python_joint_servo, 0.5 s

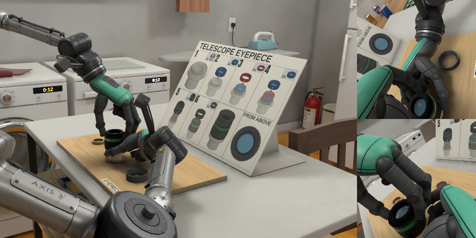R joints 60 35 -64 93 -70 38 -161, 488 78 42, -46 77 -44, 86 51 0, 26, tips 15 20 124, 15 77 125, 7 45 63, -10 43 56, -22 42 51. L joints 126 50 -118 115 95 -43 14, 489 82 82, -1 3 -100, -65 76 3, 41, tips 16 -18 125, 24 -75 125, 6 -74 125, -9 -41 58, -21 -40 52. Torso joints 224. Camera 44 -739 398, 59 76 -29, 80 -60 3
right.servo_j([1.053, 0.612, -1.121, 1.625, -1.225, 0.661, -2.817])
right.gripper.move(0.026)
right.move_thumb(0.015, 0.020, 0.124)
right.move_index(0.015, 0.077, 0.125)
right.move_middle(0.007, 0.045, 0.063)
right.move_ring(-0.010, 0.043, 0.056)
right.move_little(-0.022, 0.042, 0.051)
left.servo_j([2.205, 0.864, -2.064, 2.000, 1.650, -0.742, 0.250])
left.gripper.move(0.041)
left.move_thumb(0.016, -0.018, 0.125)
left.move_index(0.024, -0.075, 0.125)
left.move_middle(0.006, -0.074, 0.125)
left.move_ring(-0.009, -0.041, 0.058)
left.move_little(-0.021, -0.040, 0.052)
torso.move(0.224)

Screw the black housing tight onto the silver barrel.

right.servo_j([1.053, 0.611, -1.121, 1.620, -1.220, 0.663, -2.823])
right.gripper.move(0.010)
right.move_thumb(0.016, 0.039, 0.120)
right.move_index(0.017, 0.060, 0.122)
right.move_little(-0.021, 0.042, 0.051)
left.servo_j([1.791, 0.748, -1.618, 1.581, 2.165, -1.246, -1.073])
left.gripper.move(0.026)
left.move_thumb(0.017, -0.041, 0.119)
left.move_index(0.023, -0.062, 0.123)
left.move_middle(0.006, -0.063, 0.122)
left.move_ring(-0.010, -0.044, 0.055)
left.move_little(-0.022, -0.042, 0.051)
